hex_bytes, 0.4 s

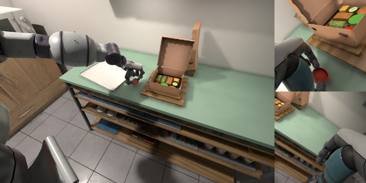R 433 247 7, 0 100 0, 37 -1 93, 22, tips 21 36 153, 30 80 154, 6 79 154. L -14 511 625, 4 100 -2, -77 1 -64, 22, tips 24 -29 134, 25 -86 135, 9 -56 79. Base. Head 44 44. Camera 539, 0 69 72, 100 0 0

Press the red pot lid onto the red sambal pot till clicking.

800800800800800800CFF8008008008008008008008008007E58467F485641AA85F14800800800800800800800800800800800800800800
